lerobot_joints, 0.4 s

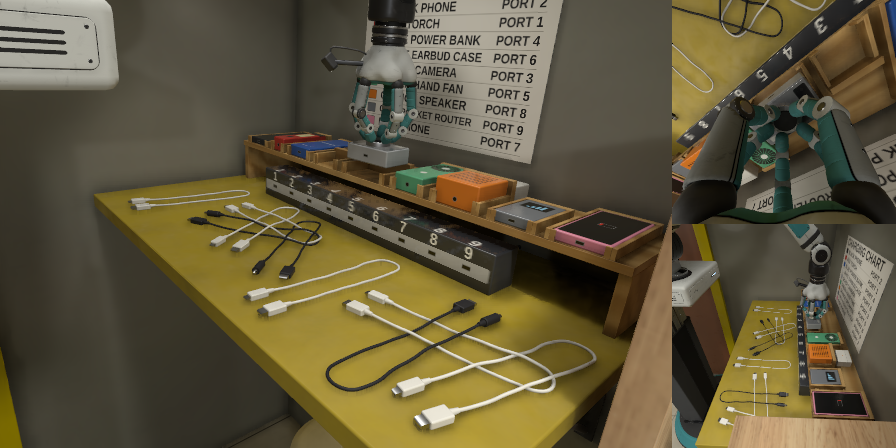R joints 0 40 96 3 43 -1, 633 7 174, 2 3 -100, 100 -2 2, 28, tips 0 -21 145, 24 -9 147, 15 18 146, -14 15 146, -20 -6 145. Torso joints 837. Base. Camera 28 -582 300, 62 71 -34, 77 -64 5
{"j1.pos": 0.2, "j2.pos": 39.9, "j3.pos": 96.0, "j4.pos": 2.6, "j5.pos": 42.8, "j6.pos": -1.0, "grip.pos": 18, "thumb_x.pos": 0.0, "thumb_y.pos": -21.3, "thumb_z.pos": 145.3, "index_x.pos": 23.8, "index_y.pos": -9.3, "index_z.pos": 146.9, "middle_x.pos": 15.3, "middle_y.pos": 18.3, "middle_z.pos": 145.9, "ring_x.pos": -14.4, "ring_y.pos": 15.2, "ring_z.pos": 145.8, "little_x.pos": -20.2, "little_y.pos": -6.1, "little_z.pos": 145.2, "t1.pos": 837.1, "forward.pos": 0.0, "left.pos": 0.0, "turn_left.pos": 0.0}

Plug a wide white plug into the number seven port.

{"j1.pos": 1.2, "j2.pos": 40.9, "j3.pos": 95.8, "j4.pos": 6.1, "j5.pos": 42.2, "j6.pos": -3.9, "grip.pos": 0, "thumb_x.pos": 0.0, "thumb_y.pos": -12.2, "thumb_z.pos": 140.8, "index_x.pos": 5.7, "index_y.pos": -1.7, "index_z.pos": 137.2, "middle_x.pos": 4.5, "middle_y.pos": 5.8, "middle_z.pos": 137.9, "ring_x.pos": -2.3, "ring_y.pos": 4.0, "ring_z.pos": 137.1, "little_x.pos": -6.4, "little_y.pos": -2.2, "little_z.pos": 137.1, "t1.pos": 837.0, "forward.pos": -0.1, "left.pos": 0.0, "turn_left.pos": 0.0}
